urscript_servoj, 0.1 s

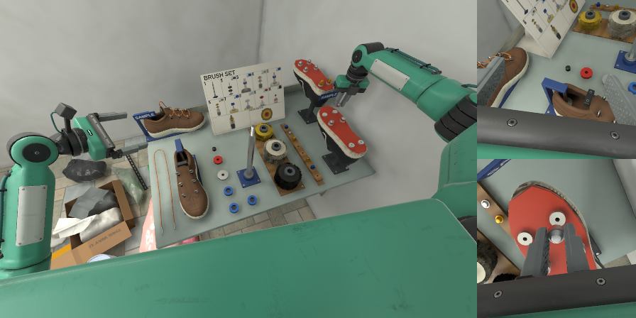R joints 74 54 -78 59 82 -83 -162, 684 -563 226, 1 0 -100, -24 -97 0, 17. L joints 10 35 2 124 74 -70 137, 550 230 353, 55 -71 -44, -83 -47 -29, 110. Torso joints 787. Base. Camera 125 -14 765, 54 -10 -83, -18 -98 0
servoj([1.2840, 0.9508, -1.3636, 1.0225, 1.4386, -1.4466, -2.8341]) # right
rq_move(215) # right
servoj([0.1816, 0.6097, 0.0348, 2.1680, 1.2839, -1.2207, 2.3855]) # left
rq_move(0) # left
set_torso([0.787])
set_base([0.000, 0.000, 0.0000])

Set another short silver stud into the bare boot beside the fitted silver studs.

servoj([1.2802, 0.9530, -1.3559, 1.0247, 1.4332, -1.4460, -2.8871]) # right
rq_move(255) # right
servoj([0.1823, 0.6101, 0.0349, 2.1686, 1.2842, -1.2213, 2.3866]) # left
